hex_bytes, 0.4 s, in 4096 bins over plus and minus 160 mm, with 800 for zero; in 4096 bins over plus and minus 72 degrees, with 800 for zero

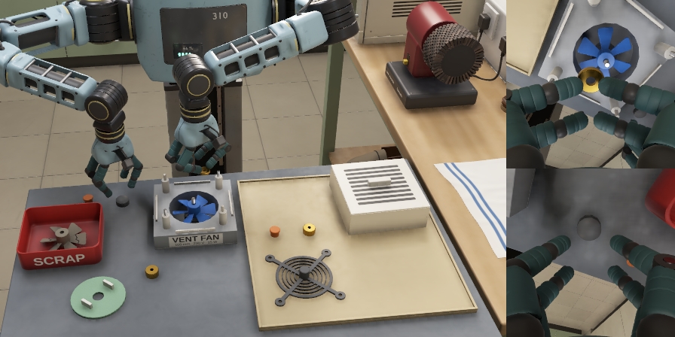R -299 928 1162, -4 100 7, -83 0 -56, 38, tips 19 -27 131, 19 27 131, -19 27 131, -19 -27 131. L -108 851 1110, 1 100 1, -80 1 -60, 12, tips 19 14 109, 19 -14 109, -19 -10 106, -19 11 107. Base. Camera 977, 0 61 79, 100 0 0

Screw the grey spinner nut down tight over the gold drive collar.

800800800800800800A988008008008008008008008008008008008007B28918FE7FF809801FFF800800800800800800800800800800800800800800800
